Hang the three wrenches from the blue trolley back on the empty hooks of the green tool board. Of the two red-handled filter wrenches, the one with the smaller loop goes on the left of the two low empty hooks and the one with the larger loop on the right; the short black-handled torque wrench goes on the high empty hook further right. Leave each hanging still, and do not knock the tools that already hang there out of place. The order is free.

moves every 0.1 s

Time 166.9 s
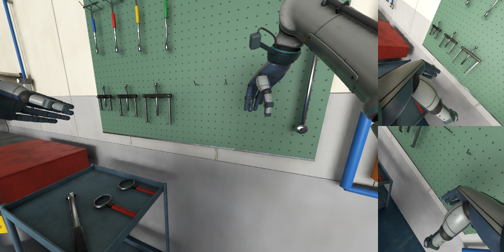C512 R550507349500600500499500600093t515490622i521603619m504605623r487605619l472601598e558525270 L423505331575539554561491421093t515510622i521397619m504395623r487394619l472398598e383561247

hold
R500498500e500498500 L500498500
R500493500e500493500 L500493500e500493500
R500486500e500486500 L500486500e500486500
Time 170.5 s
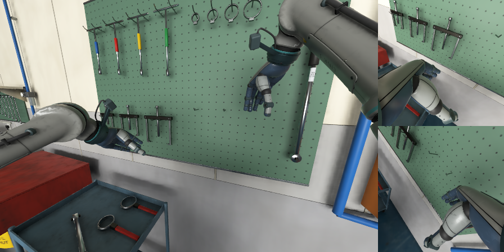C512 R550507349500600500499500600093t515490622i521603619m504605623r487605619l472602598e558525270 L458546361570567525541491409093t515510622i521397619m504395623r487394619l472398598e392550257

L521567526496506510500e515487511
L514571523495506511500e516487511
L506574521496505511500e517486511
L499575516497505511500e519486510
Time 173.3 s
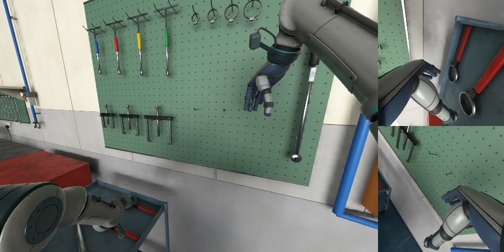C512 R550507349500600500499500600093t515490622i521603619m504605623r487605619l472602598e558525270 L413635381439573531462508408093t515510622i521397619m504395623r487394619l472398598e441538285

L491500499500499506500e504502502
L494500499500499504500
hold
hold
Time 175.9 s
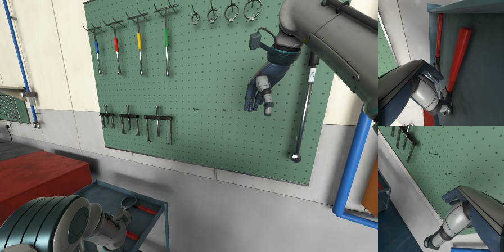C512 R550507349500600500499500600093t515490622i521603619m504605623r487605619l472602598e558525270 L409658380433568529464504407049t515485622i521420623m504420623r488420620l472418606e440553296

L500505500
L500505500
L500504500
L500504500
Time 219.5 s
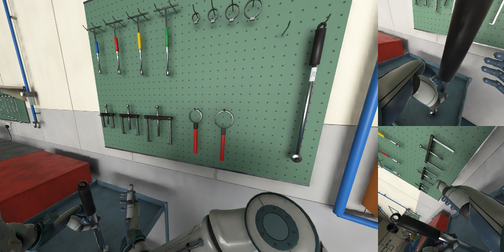C512 R434589343405479524524500597000t564596580i523589610m504592616r486587611l467577596e538552295 L414612347564569534544503410009t513467622i519445621m505440623r487444620l473444607e443525267

R482494504 L503497497499498496500
R492496502500500500500 L502498498500499498500
hold
L500497499
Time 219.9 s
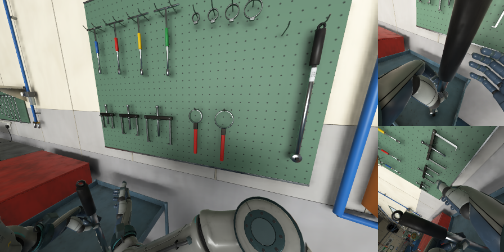C512 R426587345405479523524500597000t564596580i523589610m504592616r486587611l467577596e534554295 L415612346567565536547500412009t514467622i519445621m505440623r487445619l473444607e443525267

R501499500
hold
L500500499
L500502499
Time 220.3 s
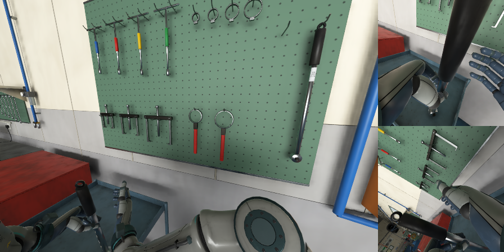C512 R426587345405479524524500597000t564596580i523589610m504592616r486587611l467577596e534554295 L415612346567565536547500412009t514467622i519445621m505440623r487445619l473444607e443525267

L500503499
L500503499
L500505499
L500507499
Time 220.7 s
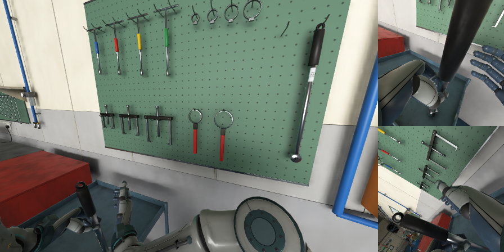C512 R426587345405479524524500597000t564596580i523589610m504592616r486587611l467577596e534554296 L415613347567565536547501412009t515467622i519445621m505440623r487446619l473444607e441525269

L500509500
L499499501
L500498501
hold
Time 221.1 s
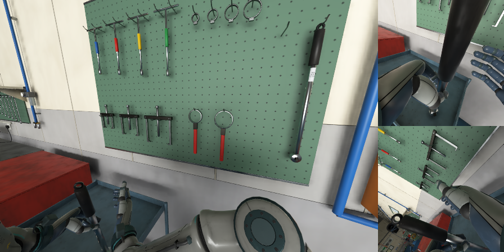C512 R426587345405479524524500597000t564596580i523589610m504592616r486587611l467577596e534554295 L415613346567565536547501412009t515466622i519445621m505440623r487446619l473444607e442525268

hold
hold
hold
L501500500
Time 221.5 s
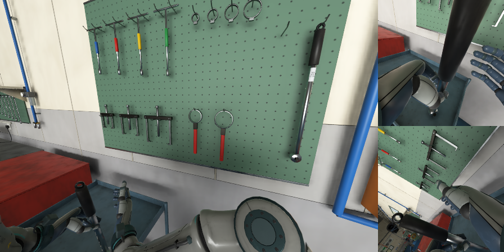C512 R426587345405479524524500597000t564596580i523589610m504592616r486587611l467577596e534554295 L415613346567565536547500412009t515466622i519445621m505440623r487446619l473444607e442525268

L501502500
L501504500
L500506500499500500500
L500508501
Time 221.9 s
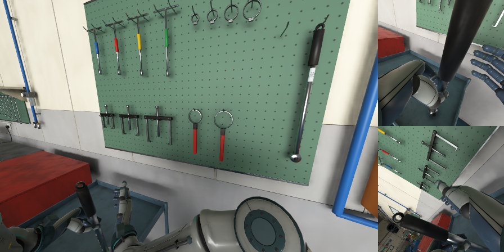C512 R426587345405479524524500597000t564596580i523589610m504592616r486587611l467577596e534554296 L415613347567565536547501412009t515466622i519445621m505440623r487446619l473444607e441525269

L500510502
L501512502
L501514502
L501515502t505463478i501517493m500512495r500499501
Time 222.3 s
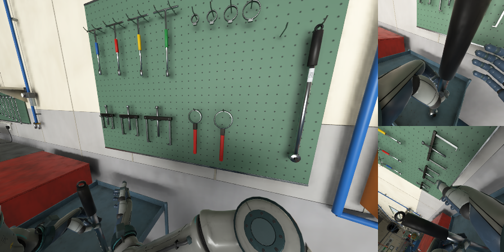C512 R426587345405479524524499597000t564596580i523589610m504592616r486587611l467577596e534554296 L414613348567565537547502412008t517466621i519445621m505441622r487447619l473444607e440526270

L501517502
L498500502499500500500r501504499
hold
hold
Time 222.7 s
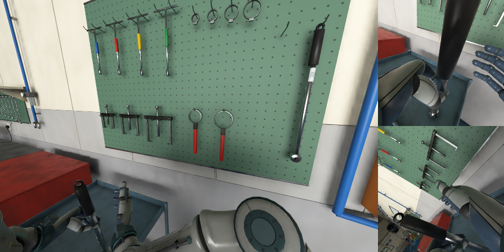C512 R426587345405479524524500597000t564596580i523589610m504592616r486587611l467577596e534554295 L414613347566566537547502412007t517465621i517444621m505440623r487447619l473444607e442526269

hold
L502501499
L501501500500500499500
R499501501
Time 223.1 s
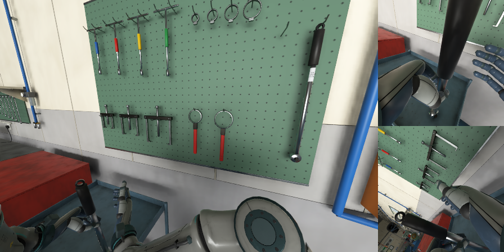C512 R426587345405479524524500597000t564596580i523589610m504592616r486587611l467577596e534554295 L414613348566566537547502412007t517465621i517444621m505440623r487447619l473444607e441526269

R493498498503499500500
R485493494506498500500
R478490492508498500500
R474490493508498500500e486515503
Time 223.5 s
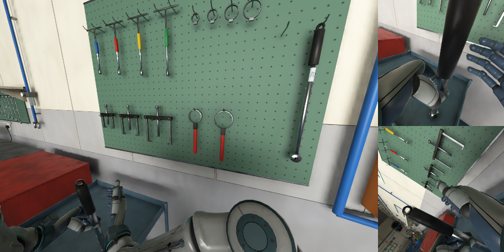C512 R420584343405477520522492597000t564596580i523589610m504592616r486587611l467577596e529555294 L414613348566566537547502412007t517465621i517444621m505440623r487447619l473444607e441526269

R473491497505499500500e491523508
R476493502503499500500e491523507
R481495503e492520505
R485496503e495519505
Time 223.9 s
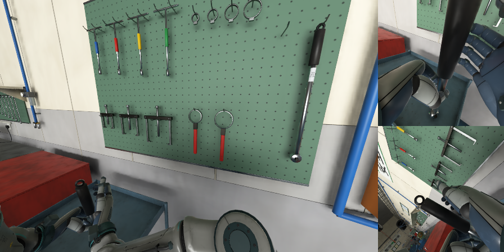C512 R410581342404476517520486597000t564596580i523589610m504592616r486587611l467577596e526564297 L414613347566566537547502412007t518465621i517444621m505440623r487447619l473444607e441526269

R491498502e497512503
hold
hold
hold
hold
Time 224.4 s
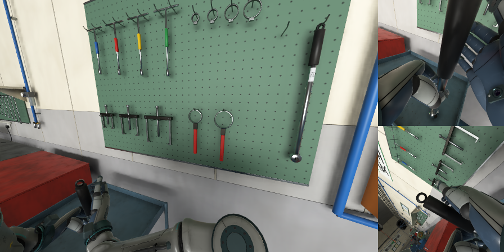C512 R407580342404476517520486597000t564596580i523589610m504592616r486587611l467577596e525567298 L414613347566566537547502412007t517465621i517444621m505440623r487447619l473444607e441526269

R494498500500499501500
R489497500501498502500e494512501
R486497499501497502500e495519503
R487498500501497502500
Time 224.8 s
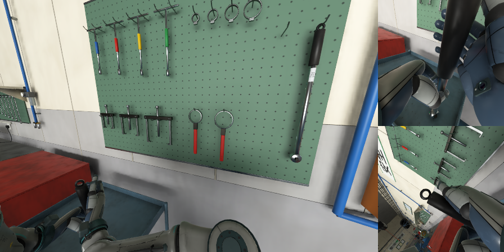C512 R403579342404474514518486597000t564596580i523589610m504592616r486587611l467577596e523572298 L414613348566566537547502412007t517465621i517444621m505440623r487447619l473444607e441526269

R488497500501497502500
R489497500 Lt505464479m500513494
R492498499500498501500
R497499499
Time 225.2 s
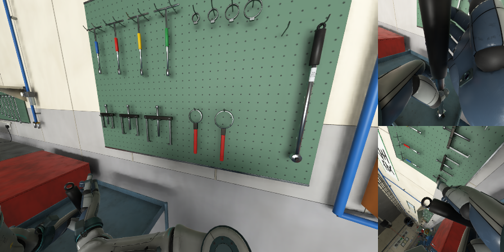C512 R399577342404472510514485598000t564596580i523589610m504592616r486587611l467577596e520574297 L414614347566565536547501412005t519463620i517444621m504440623r488449618l473444607e441526269

Lt504466480m501514494r500499500
Ri500485497m500484497r501484497l502487498
hold
Ri499485496m500484496r501485496l502488497 Lt503467480m501514493r500502499
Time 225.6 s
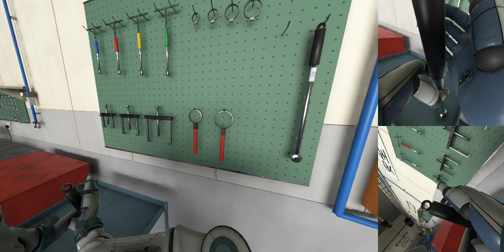C512 R399577342405472510514485598000t564596580i523575607m504578614r487573608l469565594e520574297 L415614347567565536547501412005t519462620i517444621m504441623r488448618l473444607e441526269

Ri499486495m501485494r501486494l502489495
Ri499487494m501486493r501487493l501489494
Ri500488493m500487492r501487492l501490494
Ri500489492m500488491r501488491l501490493
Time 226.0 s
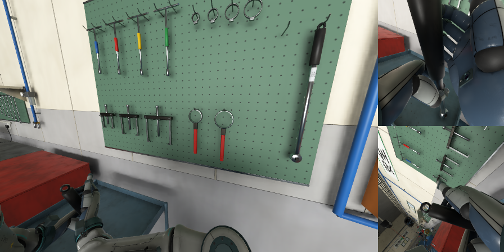C512 R399577342405472510514486598000t564596580i522561601m505562606r488558601l470553588e520574297 L414614347567565536547501412004t519462620i517445621m503441623r488450617l473444607e441526269

Ri500491494m500488490r501488490l502491492
Ri500503502m500487489r500488489l501493493
Ri500506504m500487487r500488487l500503502
Rm500488485r500490489
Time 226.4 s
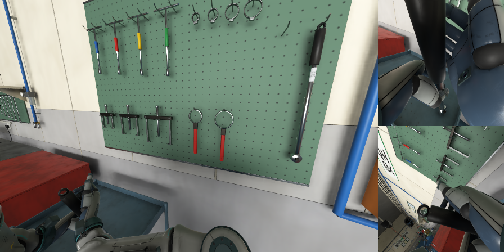C512 R398577342405471510514485598000t564596580i522559600m505544591r489541587l472547584e519575297 L415614347566565537547502412004t519463621i517447620m503440623r488449618l473444607e441526269

Ri500499499m500501500r500501500l500500499 Lt502467480i503514494
Rt499501500m500500499r500500499l500499499
Rt497502499i500497497m500499498r500500498l500499499 Lt503467480i501512495r501504499
Rt496502499i499496496m500498496r500499497l500499498
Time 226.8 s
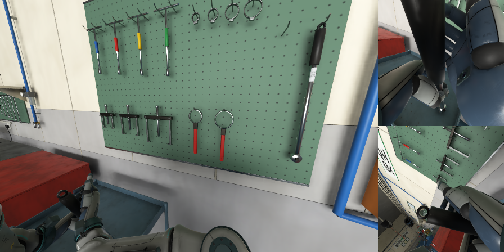C512 R398577342405472510514485598000t562597579i522557597m505543589r489541586l471547583e519575297 L415614347566566537547502412002t518463620i522450619m503440623r487448618l473444607e441526269

Ri499495495m500498495r500498496l500498498 Lm502516492r501505498
R502500499t497501500i500496495
Rt496502499i500496496m500498494r500498496l500498498
Rt496502499i500496496m500498494r500498495 Lm499514493
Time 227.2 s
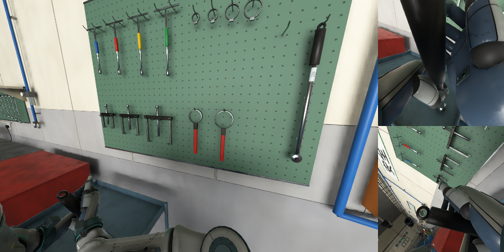C512 R398577342405471510514485598000t558599578i522551591m505542586r489539584l472545580e519575296 L415614347566566537547502412002t518463621i522450619m506440623r487448618l473444607e442526269

Rt497501499i500497495l500499498
Rt498500500i500497495m500498494r500498495l500499498
Rt499500500 Lt504467480m501515493r502506497
Rt502499501i500502504m500503505r500503505l500502503
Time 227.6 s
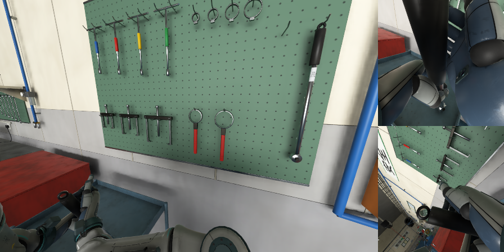C512 R398577342405471510514485598000t555600578i522548586m505541584r489538582l472544578e519575296 L415614347565566537547502412002t518463621i521450619m505440623r487448618l473444607e442526269

Rt506498501i500511511m500515519r499517518l499507507
Rt508497501i501520517m500524524r499523521l498515512
Rt506497501i500514511m500526519r499519515l498514510
Ri500511507m500517510r499513508l499511507 Lt504466481i498514494m499519492r500503498l500504499
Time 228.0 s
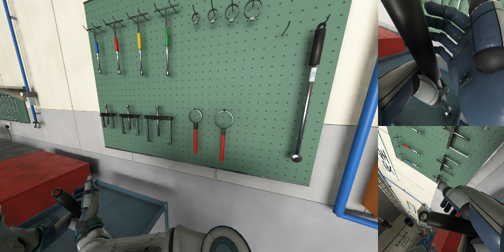C512 R399578342405472510514485598000t563596579i522565603m505567610r488561604l470559591e520574297 L414614347566565537547502412000t520460619i522450620m506441623r489451617l473444607e441526269

Ri500506504m500509504r500509504l500505503 Lt503467481r500502499
Lt502467481i498517492m501521491l500504499
Lt503465479i498519490m505521489l500503499
Lm504520490
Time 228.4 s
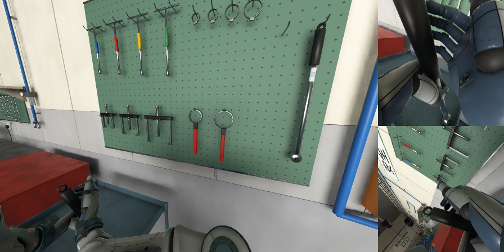C512 R399577342405472510514485598000t564596580i522570606m505573612r488568607l470562593e520574297 L414614347567565537547501412000t520459620i520449620m505446623r488451616l473449606e441526269

Lt503465479i499518491m501517491
Li499517492
Lm502518490
Li499519491m502519489
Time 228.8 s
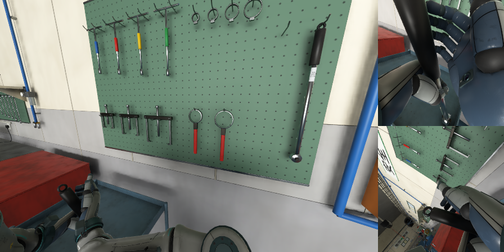C512 R399577342405472510514485598000t564596580i522570606m505573612r488568607l470562593e520574297 L414614347567565537547502412000t520458620i521449620m504445623r488451617l473450606e441526269

Li498520490
Lm501519490
R501499499 Lm501518490
hold
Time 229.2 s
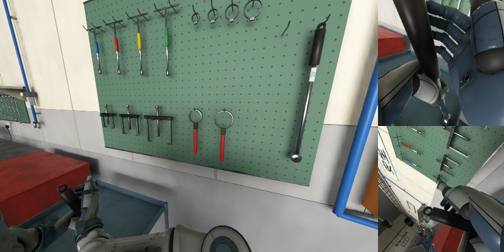C512 R399577342405472510514485598000t564596580i522570606m505573612r488568607l470562593e520574297 L414614347567565537547501412000t520458621i521449620m504446623r488451617l473450606e441526269

hold
R500499499 Lm502520489
Lm502520488
R500499498500499499500
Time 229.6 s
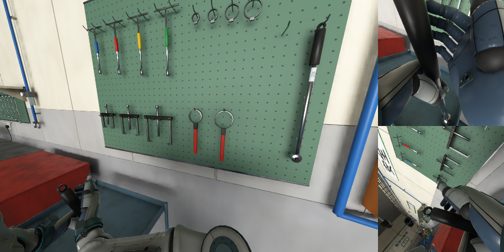C512 R399577341404472510514485598000t564596580i522570606m505573612r488568607l470562593e520574297 L414614347567565537547502412000t520458621i521449620m504446623r488451616l473450606e441526269

R500500498499497496500 Lm501519489
R500500498499495494500l500499499
R500499498499494494500
R500500497499494493500
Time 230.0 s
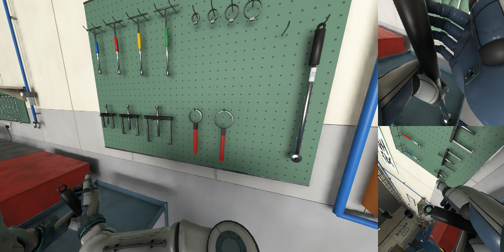C512 R398578341402480503506486599000t564596580i522570606m505573612r488568607l470563593e522572298 L414614347567565537547502412000t520459621i521449620m505446623r488451616l473450606e441526269

R500500498498494493500l499498499
R499500497498494493500
R499501497498494493500l500497499
R499501497498494492500 Lt503465478
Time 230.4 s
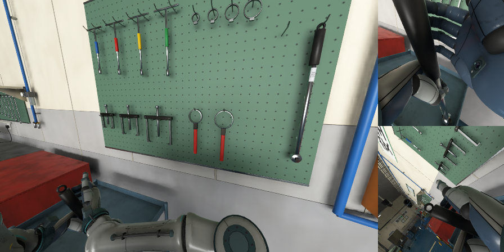C512 R397578340401490494495488599000t564596580i522570606m505573612r488568607l469564593e526570299 L414614347567565537547502412000t520459621i521449620m505446623r488451616l473450606e441526269

R499501497498494492500l500496499
R499500497498494493500
R499500497498494493500l500495498
R499501496498494492500l500494498
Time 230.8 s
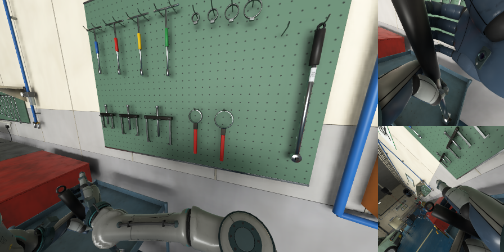C512 R397579339401501485485491598000t564596580i522570606m505573612r488568607l469564594e528567299 L414614347566565537548502412000t520459621i521449620m505446623r488451617l473450606e441526269

R499501496498494492500
R499501496498494493500
R498501496498494493500l500494497 Lt503464478
R497501495497494494500l500494497
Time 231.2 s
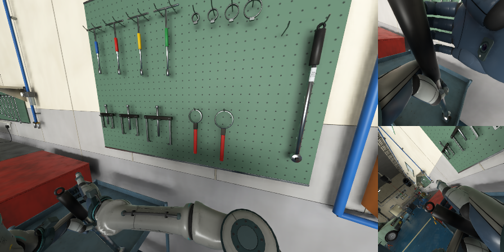C512 R396579338403509477476494597000t564596580i522570606m505573612r488568607l469563593e529566298 L415614347566565538548502412000t520459621i521450620m505446624r488451617l473450606e441526269

R496501492497494496500l500494497
R495502491497494497500l500494498
R495502491497494498500 Li498518491
R494501489497494499500
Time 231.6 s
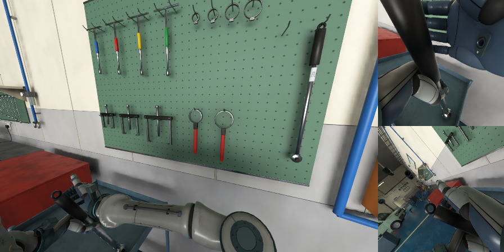C512 R394580335407513466466499594000t564596580i522570606m505573612r488568607l469561592e528568299 L414614347566564538548503412000t519459621i521450620m505445624r488450617l473450606e441526269

R494501489497495500500l499495498 Lt504463477
R496501492498497500500
Rl500497499
Rl500498500
Rl500499500
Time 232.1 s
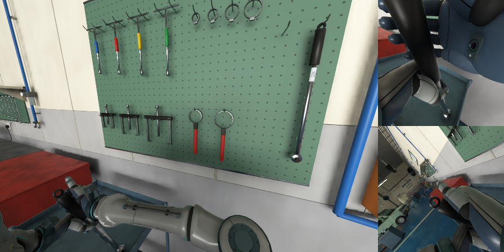C512 R393580333408512462462500592000t564596580i522570606m505573612r488568607l468558592e527572300 L415614347566565538548502412000t519459621i521450620m505445624r488450617l473450606e441526269

hold
R499500497i501516504m500518504r499516504l500515504
R496501495l501517504
R493501494i501514502m500515502r499515502l501516503 Lm500520488
R492500493r499506500l501509501
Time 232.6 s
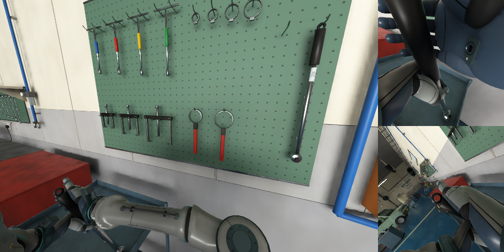C512 R391581332408512462462501592000t564596580i523586610m505590616r487584611l469575596e526571299 L414614347566565537547502412000t519459621i521450620m505445624r488450617l473450606e441526269

R494500493l500506500
R496500494500499500500 Lr501501500
Rl499501500
Rl499499500
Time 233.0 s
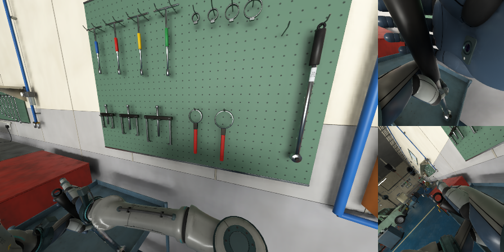C512 R390581331408513462462500592000t564596580i523588610m505592616r486587611l469581596e525571298 L414614347567564537548502412000t519459621i521450620m505445624r489450617l473450606e440526269

Rl500498500
Ri499485497m500483497r501484497l499496500
Rl499496500
Ri499485496m500484496r501484496 Lt504463476
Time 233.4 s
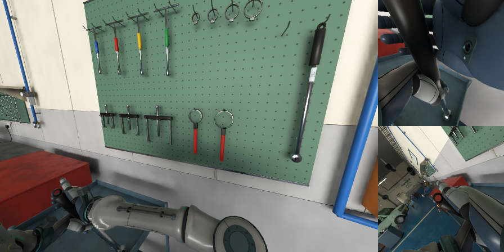C512 R390581331408514462462500592000t564596580i522577608m505579614r487574609l467578596e525570298 L414614347567564538548502412000t519459621i521450620m505445624r489450617l473450606e440526269

Ri500486494m500485494r501486494
Ri500487494m500486493r501486493
Ri500488493m500487492r501487492
Ri499489492m500488491r501488491
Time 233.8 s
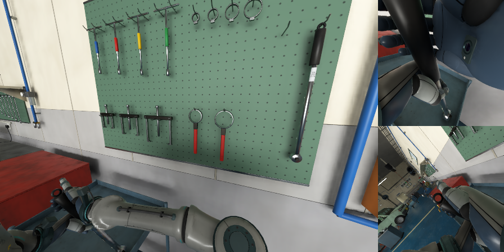C512 R390581331409514462462500592000t564596580i522559600m505559604r489555599l467577596e525571298 L414614347567564538548502412000t519459621i521450620m505445624r489450617l473450606e440526269

Ri499495496m500487490r500488490
Ri500502502m500487488r500488488
R499500496499500501500m500487487r500488487 Li498517491
Ri501500500m500490488r500501500l500496500
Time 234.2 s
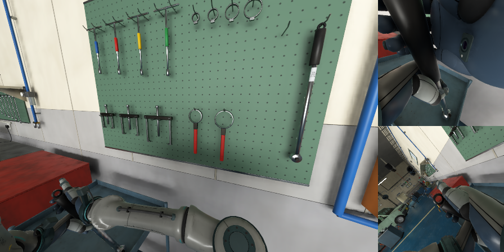C512 R390581331409514462461500592000t564596580i522559600m505545592r489542588l467577596e525571298 L414614347567564538548502412000t519459621i521450620m505445624r489450617l473450606e440526269

Ri500498499m500500499r500500499
Rt498501500i500497498m500500498r500500499l501495499
Rt496502499i500496497m500499497r500499498l501495499 Lt500464478i498518491m500519490r499499501
Rt495502499i500496496r500498497l501494499
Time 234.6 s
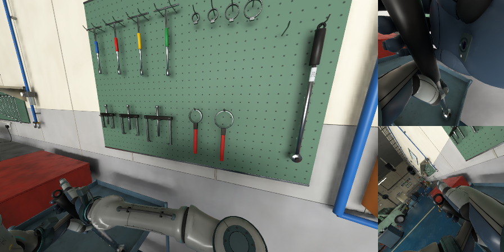C512 R390581331409514462461500592000t561597579i522555597m505544590r489543588l468571595e525570298 L414614347566565538548502412000t519459621i521450620m505445624r488450618l473450606e441526269

Rt495502499i500495495m500498495r500498496l501494499 Lt502463477m500519489r500501500
Rt496502499i500496495l501495499 Lr501502499
Rt496502499i499496496m500497494r500498496l501496499
R499500497i499496495r500498496
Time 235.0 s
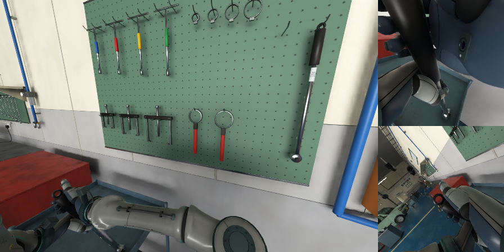C512 R390581331409514462461500592000t556599578i522551593m505542588r489541585l469565594e524570298 L414614347566565538548503412000t519459621i521450620m505445624r488450618l473450606e441526269

Rm500498494r500498496l500497499 Lr500501500
Ri500497495m500498494r500498496 Lm500520488
Rt499500500i500497495r500498496l500497499 L500498499500500500500
Rm500498494r500498496
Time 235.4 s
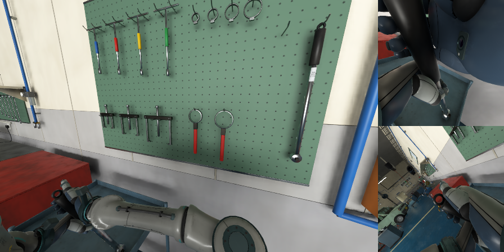C512 R390581331409515462461500592000t555600578i522549591m505541587r489540584l469563593e524570298 L414614347565565539549504413000t519459621i521450620m505445624r488450618l473450606e441526269

Ri500497495m500498494r500498495l501498499
Rt503499501i500497495l501498499
Rt506498501m500498494l501498499 L500498499500500500500
Rt508497502i500497495l500498499
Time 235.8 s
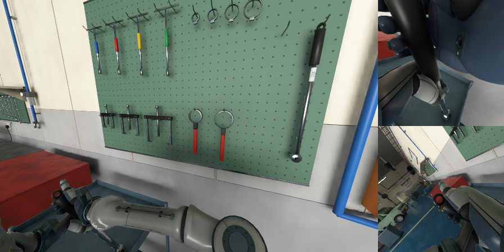C512 R390581330409515462461500592000t559598579i522548590m505540586r489539583l470561592e524570298 L414614347565565541550505413000t519459621i521450620m505445624r488450618l473450606e441525268

Rt507497501m500498494r500498495l500498499 Lt502464477i499517491
Ri500497495l500498499
Rl500498499 L500498499500500500500t501465477i499516491
Rm500498494l500498499 Li500515491
